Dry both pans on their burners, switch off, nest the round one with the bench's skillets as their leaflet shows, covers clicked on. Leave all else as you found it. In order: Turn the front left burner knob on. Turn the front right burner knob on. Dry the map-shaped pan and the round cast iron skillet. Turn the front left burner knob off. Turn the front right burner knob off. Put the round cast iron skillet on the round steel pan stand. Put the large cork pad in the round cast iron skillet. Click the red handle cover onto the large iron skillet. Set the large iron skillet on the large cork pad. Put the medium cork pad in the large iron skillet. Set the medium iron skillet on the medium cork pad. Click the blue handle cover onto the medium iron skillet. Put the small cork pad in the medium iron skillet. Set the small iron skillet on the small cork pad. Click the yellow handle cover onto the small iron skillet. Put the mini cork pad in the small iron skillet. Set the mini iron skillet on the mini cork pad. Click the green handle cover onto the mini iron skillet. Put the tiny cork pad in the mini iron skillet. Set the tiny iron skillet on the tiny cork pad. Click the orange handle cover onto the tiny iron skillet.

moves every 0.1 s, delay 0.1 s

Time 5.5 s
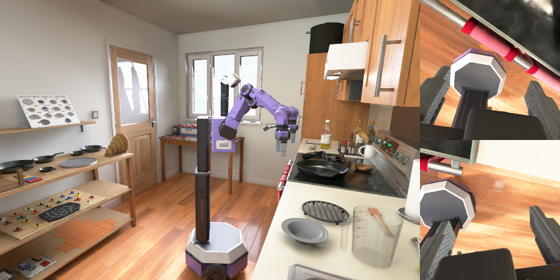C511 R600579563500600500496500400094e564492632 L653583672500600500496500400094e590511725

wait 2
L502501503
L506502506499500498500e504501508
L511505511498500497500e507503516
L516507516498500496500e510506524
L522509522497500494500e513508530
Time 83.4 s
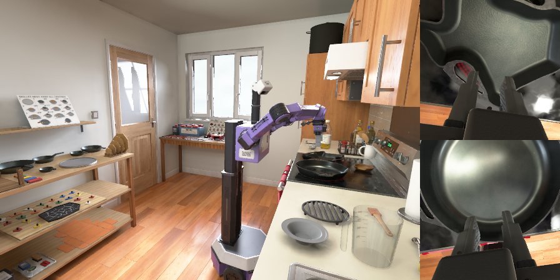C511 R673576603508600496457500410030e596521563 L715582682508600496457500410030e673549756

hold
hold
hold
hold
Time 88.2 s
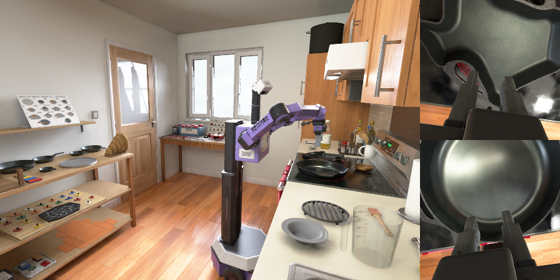C511 R673576603508600496457500410030e596521563 L715582682508600496457500410030e673549756

hold
hold
hold
hold
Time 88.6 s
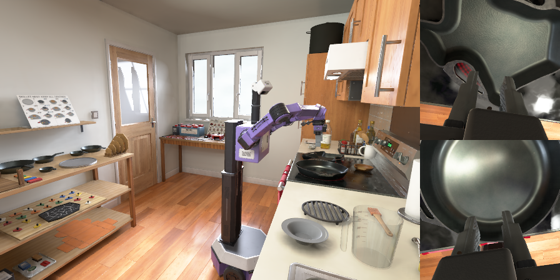C511 R673576603508600496457500410030e596521563 L715582682508600496457500410030e673549756

hold
hold
hold
hold
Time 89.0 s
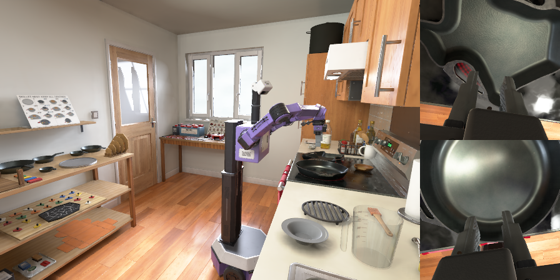C511 R673576603508600496457500410030e596521563 L715582682508600496457500410030e673549756

hold
hold
hold
hold
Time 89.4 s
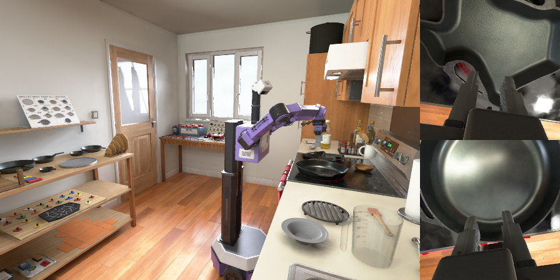C511 R673576603508600496457500410030e596521563 L715582682508600496457500410030e673549756

hold
hold
hold
hold
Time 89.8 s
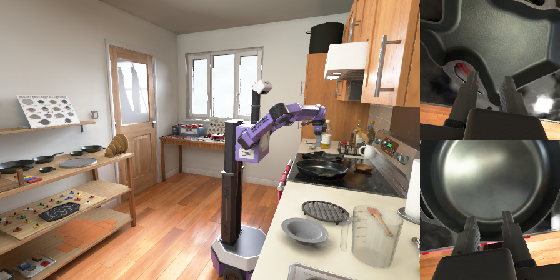C511 R673576603508600496457500410030e596521563 L715582682508600496457500410030e673549756

hold
hold
hold
hold
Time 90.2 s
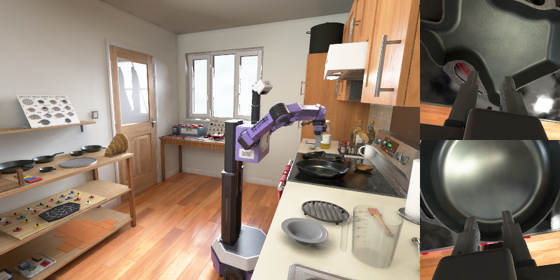C511 R673576603508600496457500410030e596521563 L715582682508600496457500410030e673549756

hold
hold
hold
hold
